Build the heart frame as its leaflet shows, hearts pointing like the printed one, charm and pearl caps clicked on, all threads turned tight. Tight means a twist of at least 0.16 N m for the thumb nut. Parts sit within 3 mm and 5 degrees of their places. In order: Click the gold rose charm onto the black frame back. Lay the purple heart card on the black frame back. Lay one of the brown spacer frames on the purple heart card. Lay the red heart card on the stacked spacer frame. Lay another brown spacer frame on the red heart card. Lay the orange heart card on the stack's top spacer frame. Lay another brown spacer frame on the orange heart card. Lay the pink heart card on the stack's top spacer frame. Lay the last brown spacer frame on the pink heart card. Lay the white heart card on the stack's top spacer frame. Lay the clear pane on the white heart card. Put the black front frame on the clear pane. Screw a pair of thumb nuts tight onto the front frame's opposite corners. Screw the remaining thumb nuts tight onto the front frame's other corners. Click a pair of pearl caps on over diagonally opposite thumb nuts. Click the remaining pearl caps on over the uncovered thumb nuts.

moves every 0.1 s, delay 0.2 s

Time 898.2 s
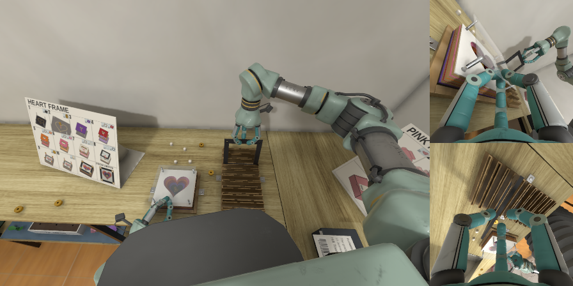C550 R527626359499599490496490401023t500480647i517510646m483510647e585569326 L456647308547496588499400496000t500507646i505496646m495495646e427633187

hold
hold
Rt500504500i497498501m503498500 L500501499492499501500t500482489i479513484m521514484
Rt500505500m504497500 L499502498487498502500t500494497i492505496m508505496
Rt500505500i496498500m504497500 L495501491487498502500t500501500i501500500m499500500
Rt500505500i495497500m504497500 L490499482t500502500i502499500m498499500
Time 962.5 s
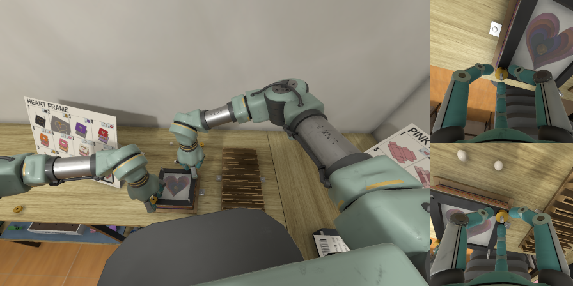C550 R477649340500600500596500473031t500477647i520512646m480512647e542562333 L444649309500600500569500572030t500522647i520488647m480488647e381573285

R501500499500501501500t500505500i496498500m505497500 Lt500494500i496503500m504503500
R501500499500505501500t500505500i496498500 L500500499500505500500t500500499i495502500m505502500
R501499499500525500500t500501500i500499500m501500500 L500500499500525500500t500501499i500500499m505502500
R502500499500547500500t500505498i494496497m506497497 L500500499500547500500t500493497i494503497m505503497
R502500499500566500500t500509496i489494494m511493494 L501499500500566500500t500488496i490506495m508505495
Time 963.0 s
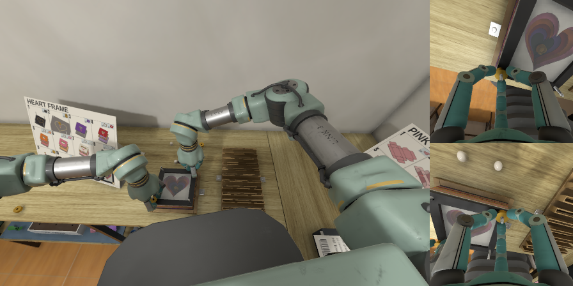C550 R477649340500600500596500471021t500482647i517510647m485509647e542562333 L444649310500600500571500571021t500519647i516490647m485491647e381574285

R502500499500575500500t500512494i484493492m513491492 L501499499500575500500t500484494i487510493m512507492
R501499499500579500500t500509495i487497494m511491493 L501499498500580500500t500486494m514507492
R501499498500581500500t500510495i486497494m512490493e505524495 L500499497500581500500m515507492
R501499498500582500500i485497493m512490492 L500499498500582501500t500488495i489510494
R501499498500583500500 L500499498500582501500
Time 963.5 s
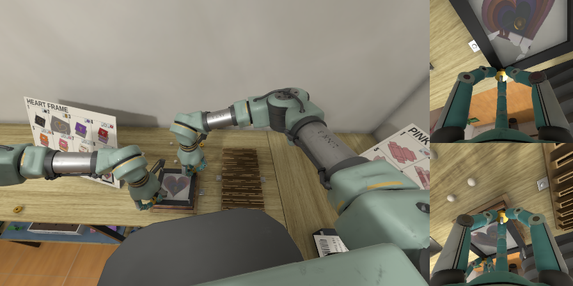C550 R477649340500600500540500408018t500483646i516507646m486509646e544567332 L444649310500600500600500492019t500517647i514490646m484492647e382566288

R501499499500582500500i485498494 L500499498500582501500
R500499499500582500500 L500499499499582500500i489511493m516507492
R500499499500582500500 L500499499499582500500
R500499499500582500500 L500498499499582500500
R500499499500582501500 L500498499500583500500t500490495i492510494m514504493
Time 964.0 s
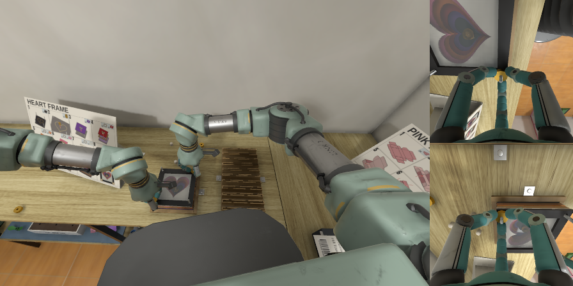C550 R477649340500600500438500421018t500483646i516507646m486509646e545576330 L444650309500600500540500408018t500517647i514490646m484493647e385556293

R500499499500582501500 L500498500500583500500t500491496i494509496m513503494
R500499499500583501500i485499494m512489493 L501498499500583500500i495511496m513501495
R500499499500579500500 L501498499500578500500m513499495
R500499499500559500500 L501498499500558500500i494513495m514499494
L501498499500535500500t500490496i493515494m517496494
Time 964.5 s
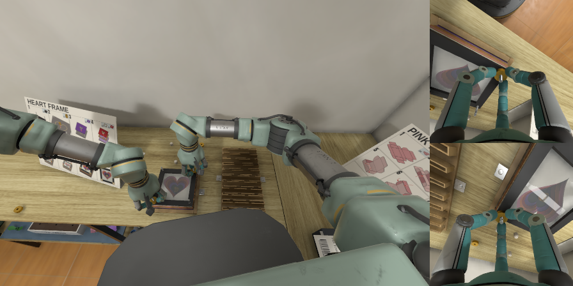C550 R477649340500600500402500518018t500483646i516507646m486509646e547585327 L444650310500600500438500422018t500516647i514489646m483496646e391546298

Li491516493m520495493
Rt500506498i498500500m505494497 Lt499491495i487510492m521495492
Rt500502499i499495499m506498497 Li488510492
Rt500503499i498494498m507497497 Lt499491496
Ri497495497m507497496 Lt499494498i490508495m515500495
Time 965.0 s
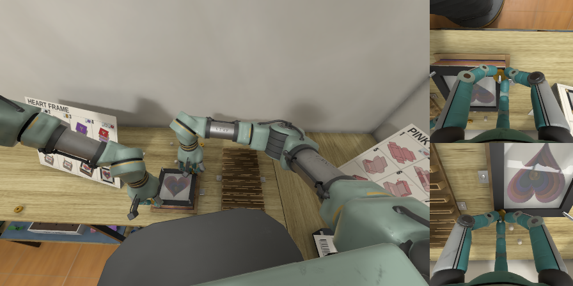C550 R477648340500600500417500555010t500487645i509510644m488506645e546589325 L443650309500600500412500452018t500514646i517492647m482498646e395541300

Rt500500499i501497499m503499498 Lt500498500i496503499m505499499
R501501498t500493501i507500501m496503500 L503497500t500501500i500500501m499499500
Rt500489502i511503502m491506501 L503497500501499500500t500502499i501499500m498498500
R501499499500494500500t500487503i512504503m490507502 L503497500501494500500t500503499i502499500m497497500
R501499499500475500500t500487504i507503502m492505502 L502497499500475500500t500503499i503498499m497497500
R501498500501453500500t500495501m497502501 L501498499500453500500t500507500i504497500m496494501
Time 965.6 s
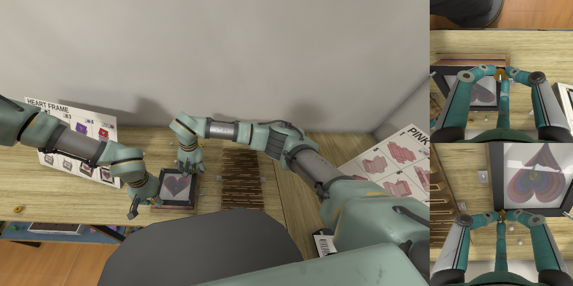C550 R477649340500600500417500556017t500485644i515509645m485508645e546589325 L443649310500600500412500453022t500517647i518492647m481498646e395540300

R501498499500435500500t500499500 L501498499500435500500t500508500i503497500m498493501e480528488
R501498499500425500500t500502500 L500499499500425500500t500505500m500494500e476535485
R500498499500421500500 L500499499500421500500t500501500i500499500
R501498499500420500500t500501500 L500499499500420500500m501498500
R501499499500419500500 L500499499500420501500
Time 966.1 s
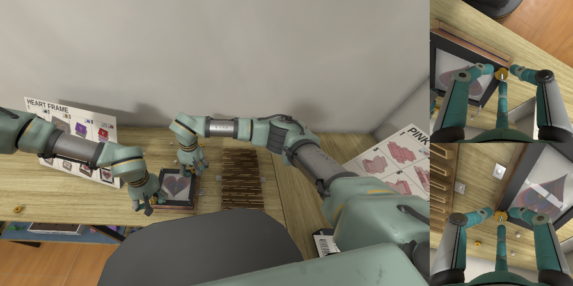C550 R477649340500600500400500502034t500474647i521512647m478513647e546584327 L444649310500600500451500413034t500526646i522488647m478490647e390547297

R501499499500419500500 L501499499500420501500
R501499499500420500500 L500499499501420501500
R501498499500421500500 L501499499501421500500
R501498499500422500500 L500498499501421500500
R501498499500421500500 L501498499501421500500e493524489
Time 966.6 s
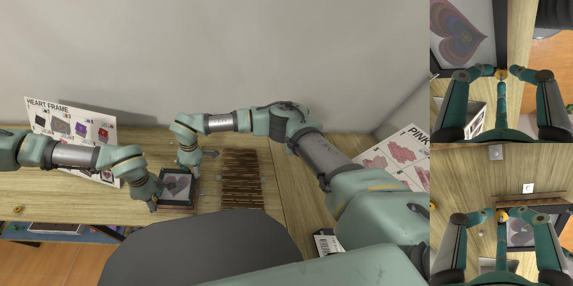C550 R477649340500600500449500414034t500475647i521512647m478513647e545575330 L444649310500600499552500414034t500525646i522488647m479488647e384558292

R501498499500420500500 L501499499500420500500
R501499499500419500500 L501499499500419500500
R501499499500419500500 L501499499500419500500
R501499499500419500500 L500499499500419501500
R501499499500419500500 L500499499500419501500
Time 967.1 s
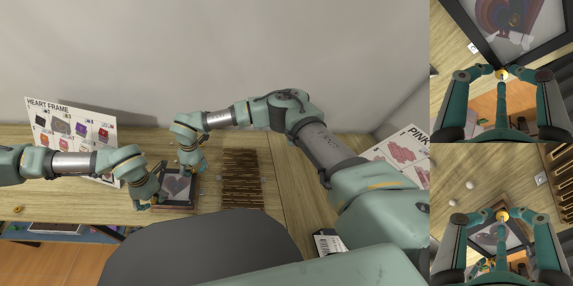C550 R477649340500600500549500413034t500475647i521512647m478513647e544567332 L444649310500600500600500502034t500525646i522488647m479488647e381568287

R501498499500422500500 L501499499501422501500
R501498499500441500500 L501499499501440500500
R502498499500464501500
R502499499 L501499499500483500500
hold
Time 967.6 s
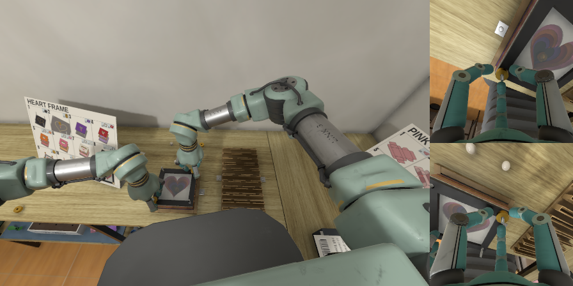C550 R477649340500600500600500497034t500475647i522512647m478513647e541560333 L444649310500600500550500587034t500525646i522488647m479488647e381577283

R501499500500498500500
R501499499
L501498499
hold
hold
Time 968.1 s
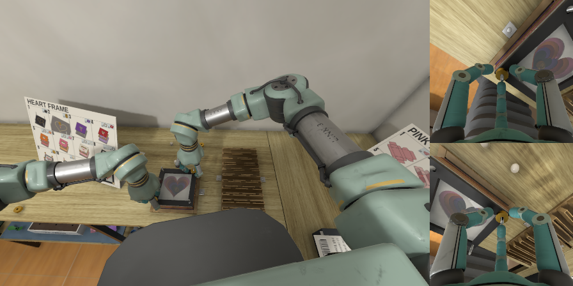C550 R477649340500600500599500511034t500475647i522512647m478513647e541560333 L444649310500600500536500593034t500525646i522488647m479488647e380579282

R501500499t500506500i495498500m504497500 L501499499500482500500
L501500499500467500500
R501501499t500506500i495497500m504497500 L501503499500466500500
R501501499t500506500i495497500m505498500 L501505499
Rt500506500i498498500m505498500
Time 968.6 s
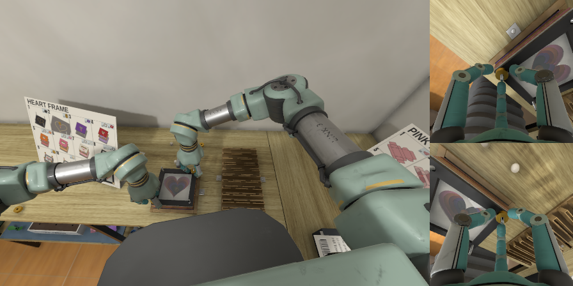C550 R477649340500600500599500511025t500480647i518511647m481510647e541560333 L444649309500600499519500598034t500525646i522488647m479488647e380580282

R501500499500504500500t500506500i500500499m500500499 L501503499500496501500
R501500499500524500500t500503498i494497497m505498497
R501500500500548500500t500507496i487493494m511494495e504514499 Lt500500501m498500501
R501500500500568500500t500512493i482490491m516490492
R501499500500578500500t500513493i480491490m516490492 Lm497501501
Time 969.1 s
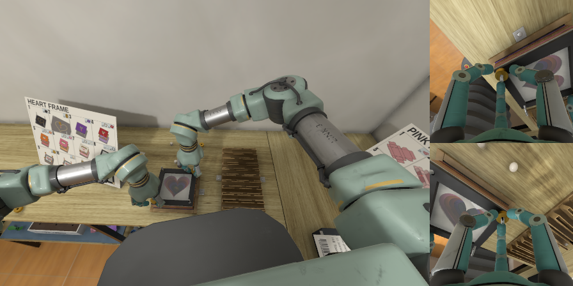C550 R477649340500600500600500501020t500484647i517509647m484510646e541560333 L444650310500600500505500600033t500525646i522488647m480487646e381583281

R502499500500581500500m513490492
R502500500500582500500i480494491
R502502499500583500500t500506497i486495493m509493494 Lt500501501m497501501
R501502499499583500500t500505498i484498493m510491494 Lm497501501
R502503498499584500500t500506497i482499492m510488493 Lt500502501m496501501
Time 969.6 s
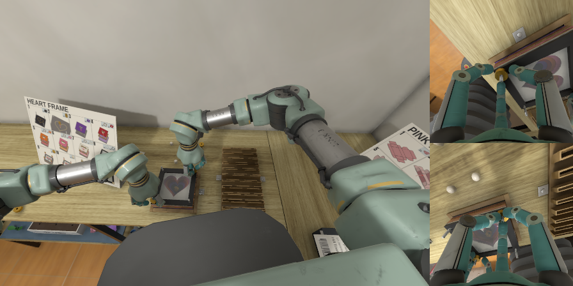C550 R477648341500600500554500416011t500490643i517501646m490511645e543566333 L444649310500600500504500600033t500524646i522488647m479487646e380582281

R502503498499584500500i481501492
R502502497499584500500t500506497
R501502496499580500500e502527492
R501502495499560500500e501522493 Lt500503501
Re499515495
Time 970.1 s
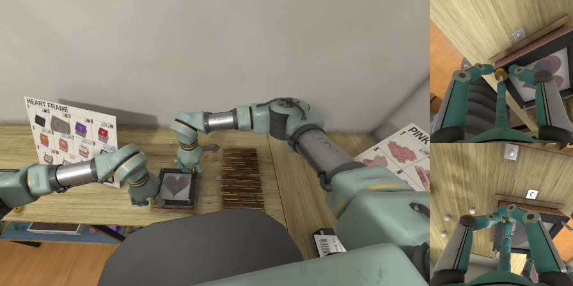C550 R477648341499600501450500413013t500491643i515492643m496517643e545573331 L444649310500600500504500600033t500524646i522488647m479488646e381582281

Lm496500502
Lm496499502
Lt500503501
Lt500503501
Ri489508497m501483495 L500502499t500498501i496502500m502501501
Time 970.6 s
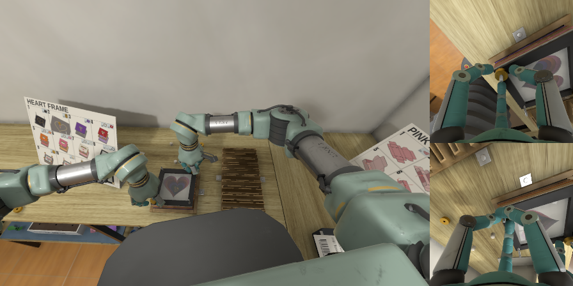C550 R477649341500600501420501440012t500492642i512490641m500519642e546578330 L444649310500600500504500600033t500524646i522488647m479489646e380582281

R499501495t500499500i493510500m497485498 L500500499t500496501i495502500m504502501
R499500495t500490503i502515504m488491502 L500499499t500495500i495503500m504502500
Rt500485504i510517505m482496504 L500499498t500493500i495503500m505503500
Rt500485504i512516505m482501504 Lt500494499i495503499m506503499
R501504498t500488503i514516506m488502503 Lt500497500i495503500m505502500
R501506497t500496501i514514506m494500501 L501500499500505500500t500497499i497501499m502501499
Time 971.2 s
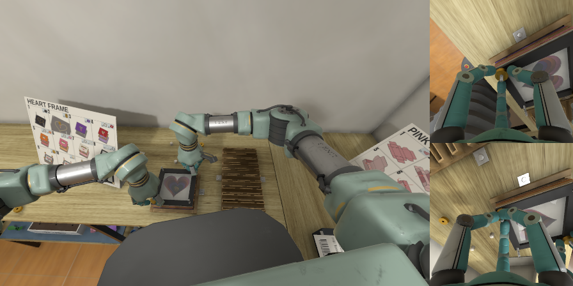C550 R477648341500600501420501441012t500484644i512498642m490511644e546578330 L444649310500600500504500600024t500520647i517491647m482490647e381582281

R500507497t500500499i514515506 L501500499500525500500t500492497i492505496m508504496
Rt500501500i516517507 L501500499500548500500t500487494i485508491m514507492
R500506496t500501500i517519508 L501500499500567500500t500485493i482511489m517509490
Ri518520508 L501499498500577500500i485511490
Ri519522509 L501499498499582500500i486514491m518505491
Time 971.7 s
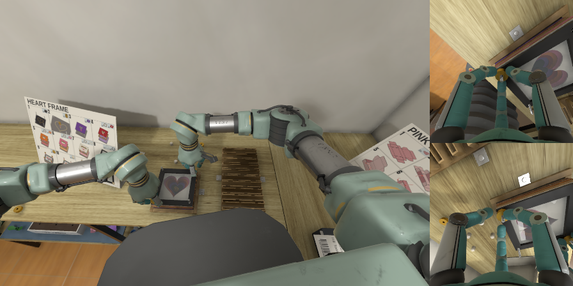C550 R477649341500600501419500441028t500475646i516504641m479513647e546579330 L444649310499600500523500597019t500518647i514491647m484492647e380580282

Ri521523509 L500499498499583500500t500489495i490516492m517500493
Ri522525509 L500499499499583500500t500488494i491520491m519497493
Ri523526509 L499498498499583500500t500487494i494524491m521493493
Ri525526509 L500499495499584500500i493521491m527491491
Ri526527509 L499498491498584501500i490503494m526500490
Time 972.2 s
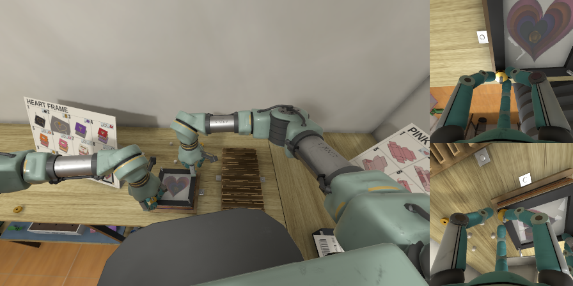C550 R477648341500600500419500441029t500475647i516507642m479512647e546578329 L444649310499600501595500530019t500516646i509487645m478501646e381570286

L496498489497585501500i493497498
Ri527526508 L494498499500580500500i489494497m515501494
Ri509506502 L494500503500559500500t500493496i489496498m515498495
Ri498496500 L494501504500535501500t500497499i493494500m508494499
Ri495493499 L494501504500515501500t500501501i498492503m503490502
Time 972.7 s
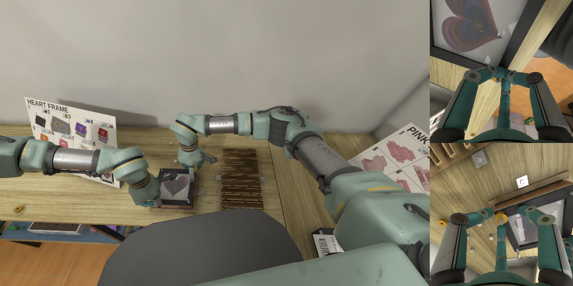C550 R477649341500600500419500441045t500475647i532527651m479512647e545579330 L444649309500600500571500429005t500509643i509505641m489504641e383560292

Ri492494498
Ri490492498 Lt500499500i497493502m504490502
Ri489491497 Lt500498499
Rt500505500i492490498m504498500 Li497495501m503492502
R500500502t500506500i493491498 L496502504t500501500i500493503m500491503
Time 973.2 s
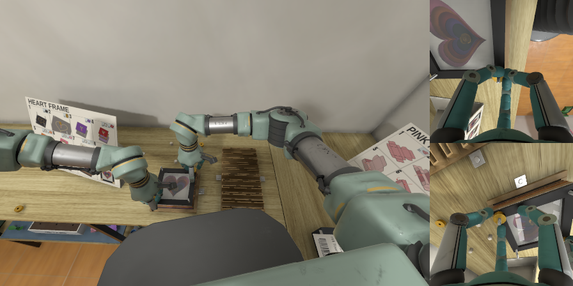C550 R477649340500600499419499441043t500475647i530523649m479512647e545580330 L444648309501600499545499411007t500511645i510504642m489506642e384557294

R500497501t500506500m504497500 L496501504t500508501i507489504m493487504
Rt500506500i496495500m504497500 Lt500513501i512486505m489484505
Rt500506500i496497500m504497500 L497501504501495501500i513484505m487482505
Rt500501499i496497500m500500499 L498501503501475501500i514481506m489485504
Ri495497500m499500499 L500500500500452500500i509485503m495490502
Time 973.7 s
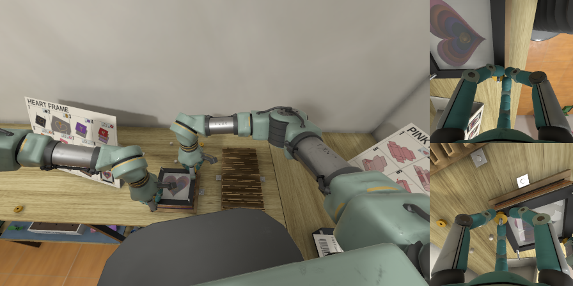C550 R477650341500600500419500441026t500481647i521512647m482510647e546579330 L444648309500600499545499411015t500518646i513504641m485501643e384556293

R500498498500500500500i496497500 L501498498501433500500i502494500m500497500
Ri495497500 L501498498501423500500i499498500
Rt500504499i497498498m503498499 L500498499501420501500i497502500m502502500
Rt500508496i492496495m509495496 L500499500500418500500i497503500
Rt500510496i492495495m509495496 L500499500500418500500m501501500
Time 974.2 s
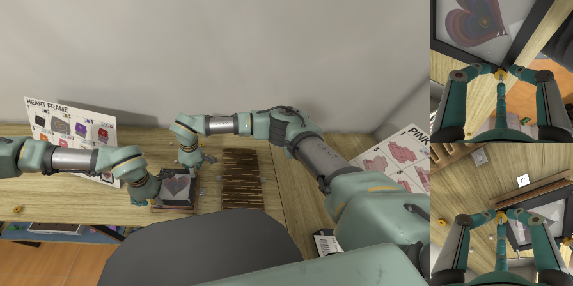C550 R477649340500600500420500441022t500481647i516509647m482510646e546579329 L444649309500600500587500450038t500525646i525485647m477486647e383562290

Ri491495495m509495496 L501499499500418500500
Rt500511495i490493494m510493495 L501499499501418500500
R501498499t500512495i488492493m511492494 L501499498501418501500
L501499499500417500500
L501499499500421500500
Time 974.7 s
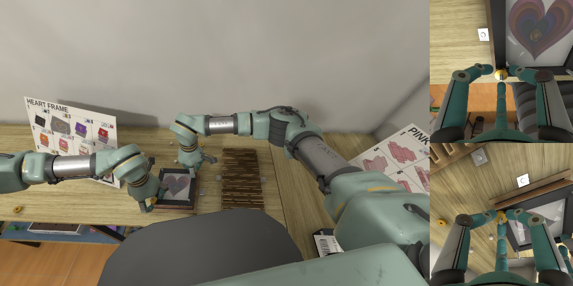C550 R477649340500600500420500441019t500482646i514509646m485509646e546579329 L444649310500600500585500553034t500525646i522487647m478488647e381573285

L500502499500441500500
R501498499500503500500 L500504499
R501498499500518500500 L500504499
R501498499500536500500
R501499499500550500500t500512494m510491494 Lt500501501
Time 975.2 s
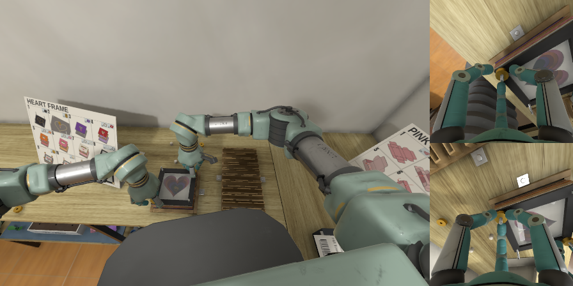C550 R477649340500600500419500441018t500482647i514508646m485509645e546579329 L444649310500600500511500599034t500525646i522488647m478486647e380582281

R501499499500558500500t500514493i486492492m511488493 Lm499503500
R500499498500561500500t500515492i481493490m511488492 L500502499m499504500
R500499498500559500500t500517491i478493488m512488492 Lt500502502
R500502499500544500500t500510496i485496493m511493494 Lm499505500
Rt500508497i484497492m512492493 Lt500502501m499505499
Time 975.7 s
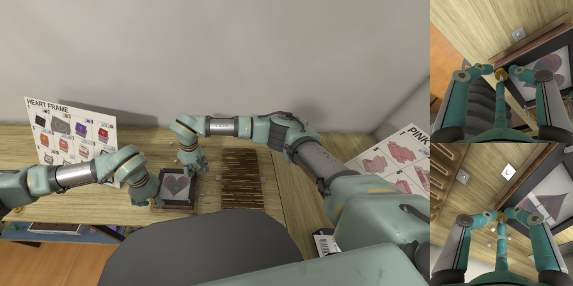C550 R477649340500600500400500495013t500485645i515503645m488507644e546584328 L444649310500600501506499600034t500524646i522488647m479485647e380582281

Rt500509496i482497491m512490492
R500503498500505500500t500509495i480497490m512489491 Lt500503501m499506499
Rt500510495m512488491
Lm499507499
hold
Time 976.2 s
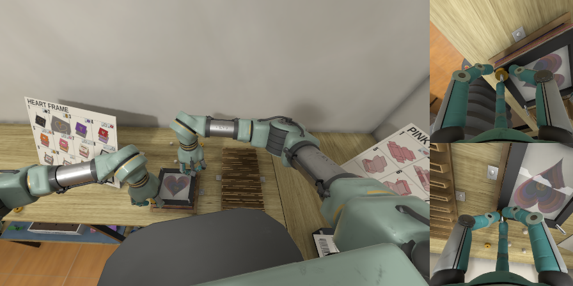C550 R477648341500600500405500533012t500488644i516501645m490511644e546586327 L444649310500600501506499600034t500524646i522488647m478485647e380582281

Rt500509495i481496490m513489491 Lt500498501i496502500m499505499
R499502498t500504497i486499493m507492494 L500500500t500496501i495503500m500502500
Rt500494501i497505499m497498500 L500498499
Rt500488503i505510502m490502502 L500499499t500495500i495503500
R500501498500496500500t500486504i507511503m488503503 Lt500493499i495503499
R501501499500477500500t500486504i508512503m489503503 Lt500494499i495503499
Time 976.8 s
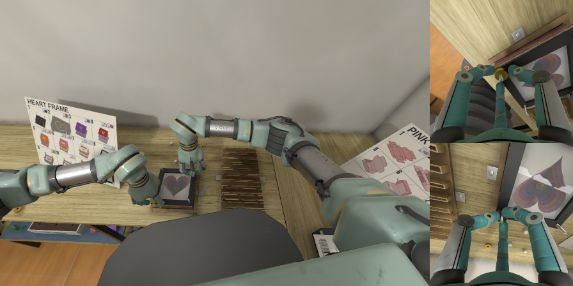C550 R477648341500600500406500534013t500488643i516500644m490510644e546587327 L444649310500600501507499600031t500522647i518490647m478484647e380582281

R502501499500455500500t500486504i503505501m495501501 Lt500497499i496502498m505505498
R502498500500436501500t500497501 Lt500491496i488507494m513510494
R501498499500431500500t500502500 Lt500485492i481511489m521514489
R501501499500447500500t500504499 Lt500483491i480511487m520515488
R501504499500468500500 L502499499500503500500t500489494i485508491m513508493
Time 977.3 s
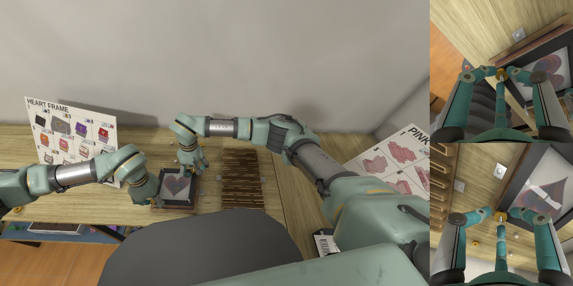C550 R477649340500600500400500500037t500471648i522513647m478512647e546584327 L444649310500600500506500600025t500519647i515491647m479485647e380582281

L502499499500518500500
L502498499500536500500t500489494m514508493
R502501499 L502499499500550500500t500487494i484509491m515508492
Ri500499500m501501500 L502499499500558500500t500486493i484511490m517508491
L502499498500561500500i486512490m520506490
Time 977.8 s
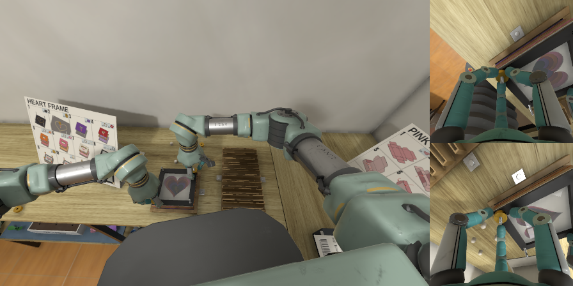C550 R477650340500600500411500454034t500475647i522513647m478512647e546580329 L444649310500600500520500598018t500516645i512492645m482490645e381581281

L503499497500560500500i489515491m522503490
L501498498500545500500i489518490m522500491
Li490520490
L501499498499512500500i492521490m518503492
Li494522490m518502492
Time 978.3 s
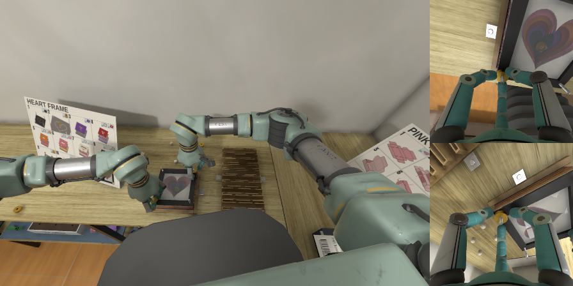C550 R477650340500600500411500454034t500475647i521513646m478513646e546580329 L444649310500600501580500559018t500517646i508487645m483492644e380574285

Ri501499500 Li494523490
Lt499484492i495524490m518501492
Rt500504500i497497500m503498500 Lt500488494i494517493m514501494
R501499499t500505500m504498500 L501498498t500496498i498505498m505500498
R502497499t500505500i496498500m504498500 L502497498t500501500i501500500m499500500
Rt500505500i496498500m504498500 Lt500502500i502499500m498499500
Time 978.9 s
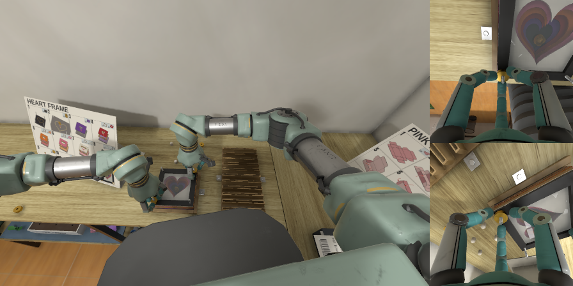C550 R477650340500600500411500454033t500476647i521512646m479512646e546580329 L444649310500600500586500551018t500519646i507488645m483492644e381573285

Rt500505500i496498500m504498500 L501497499500498501500t500502500i503499500m497498500
Rt500500499i496498500m504498500 L501497500501483501500t500503500i503499500m497498500
Rt500499499i496498500m504497500 L501497500501465500500i503500500m499499500
Rt500505498i496498498m503498498 L501498499501450500500i503499500m502501500
R500499499t500512496i489494494m511494494 L500499499500442500500t500501500i507500501m500500501
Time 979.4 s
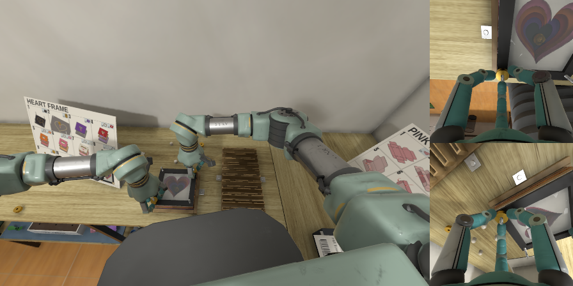C550 R477649340500600500411500454022t500481647i517510647m484510647e546580329 L444649309500600500584501554025t500522647i510485645m480490644e381573285

Rt500518493i482490489m518490489 L500499499500439500500t500501500i508501501m499498502
Rt500518492i481489488m519489488 L501500499500441500500i507502501
Ri481488488 L501502499500456500500i505502501m498498501
R500498498500503500500t500516492 L501504499
R500498498500518500500m518490489 L500504499
